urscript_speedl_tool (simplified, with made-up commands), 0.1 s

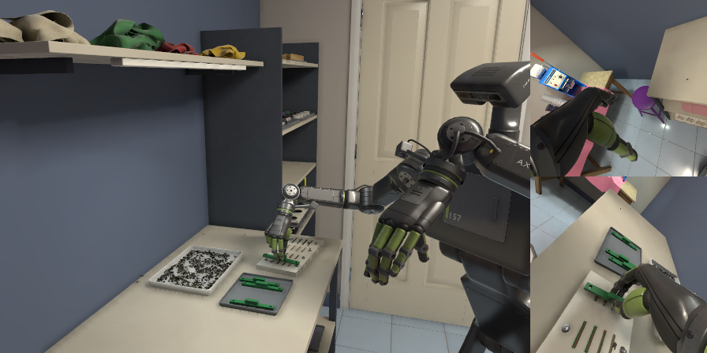R 51 608 1311, 0 100 -1, -46 -1 -89, 7, tips 15 36 124, 24 58 125, 7 58 125, -10 43 55, -22 42 51. L 217 300 611, 0 100 0, 88 0 48, 96, tips 15 12 123, 21 -106 124, 4 -106 125, -13 -107 122, -28 -104 102. Base. Camera 662, 0 24 97, 100 1 0

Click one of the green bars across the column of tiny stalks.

right: speedl(in_tool([-0.003, -0.002, 0.014, 0.00, 0.00, 0.26]), a=5)
right: rq_move(255)
right: set_thumb([0.000, 0.000, 0.000])
right: set_index([0.000, 0.000, 0.000])
right: set_middle([0.000, 0.000, 0.000])
right: set_ring([0.000, 0.000, 0.000])
right: set_little([0.000, 0.000, 0.000])
left: speedl(in_tool([0.000, 0.000, 0.000, 0.00, 0.00, 0.00]), a=5)
left: rq_move(0)
left: set_thumb([0.000, 0.000, 0.000])
left: set_index([0.000, 0.000, 0.000])
left: set_middle([0.000, 0.000, 0.000])
left: set_ring([0.000, 0.000, 0.000])
left: set_little([0.000, 0.000, 0.000])
set_base([0.000, 0.000, 0.00])
